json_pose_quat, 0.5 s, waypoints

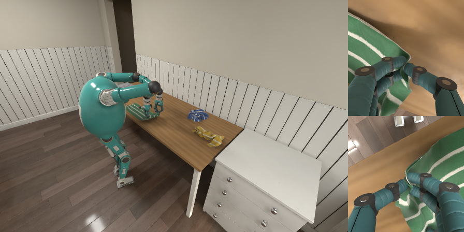R 328 -125 890, 0 5 -100, 14 99 5, 0, tips 0 -5 142, 12 9 144, -12 10 145. L 466 -95 893, -1 3 -100, 63 -78 -3, 0, tips 0 5 143, 12 -8 145, -12 -8 145. Base. Camera -93 -1304 1666, 45 72 -52, 86 -50 5
{"right": {"position": [0.328, -0.125, 0.890], "rotation": [0.004, -0.070, -0.997, -0.025], "gripper": 0.000, "thumb": [0.000, -0.005, 0.142], "index": [0.012, 0.009, 0.144], "middle": [-0.012, 0.010, 0.145]}, "left": {"position": [0.466, -0.095, 0.893], "rotation": [0.015, -0.943, -0.331, 0.003], "gripper": 0.000, "thumb": [0.000, 0.005, 0.143], "index": [0.012, -0.008, 0.145], "middle": [-0.012, -0.008, 0.145]}, "base": [0.000, 0.000, 0.000]}

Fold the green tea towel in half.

{"right": {"position": [0.320, -0.085, 0.939], "rotation": [0.009, -0.035, -0.999, -0.028], "thumb": [0.000, 0.000, 0.140], "index": [0.012, 0.004, 0.142], "middle": [-0.012, 0.003, 0.142]}, "left": {"position": [0.454, -0.055, 0.942], "rotation": [-0.001, -0.953, -0.303, 0.005], "thumb": [0.000, -0.003, 0.139], "index": [0.012, -0.001, 0.142], "middle": [-0.012, -0.001, 0.143]}}
